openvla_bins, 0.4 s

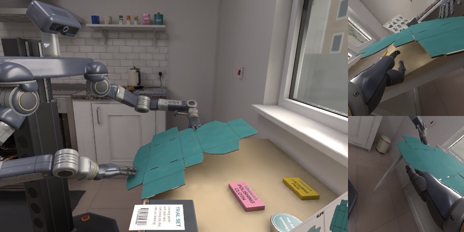R -237 274 799, 14 89 44, 61 -43 67, 28, tips 56 104 74, 26 140 101, 5 153 103, -17 146 96, -39 121 88. L 109 139 1127, 3 99 -11, -11 12 99, 50, tips 28 -83 87, 27 -144 97, 4 -154 102, -10 -37 58, -21 -38 55. Base. Camera 1231, 1 -97 -26

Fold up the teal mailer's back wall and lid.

127 114 126 128 130 129 72 128 128 128 128 128 128 128 129 127 127 127 129 128 128 128 131 136 96 128 128 128 135 128 128 128 128 128 128 128 128 128 128 128 128 128 128 128 128 128 128
